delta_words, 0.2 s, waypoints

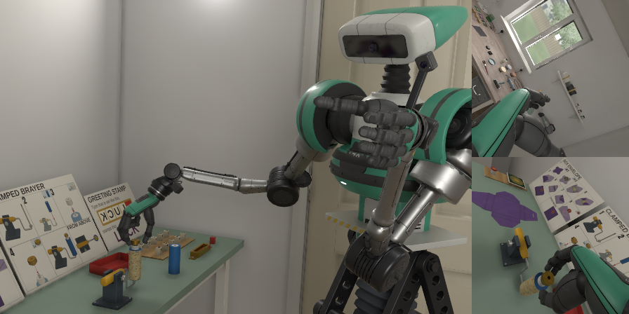R -261 511 1656, -1 100 -1, -91 -2 -41, 33, tips 15 23 124, 24 72 126, 7 71 125, -10 40 61, -21 39 56. L 140 49 738, -91 -15 -38, -36 -14 92, 96, tips 15 12 123, 21 -106 124, 4 -106 125, -13 -107 122, -28 -104 102. Base. Camera 658, 1 15 99, 100 -5 0

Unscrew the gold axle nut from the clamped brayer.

R left 1 near 2 cw 26 tipright 1 close 1t500500500i500499500m499500500r500500504l500501501 L left 1 B500500500
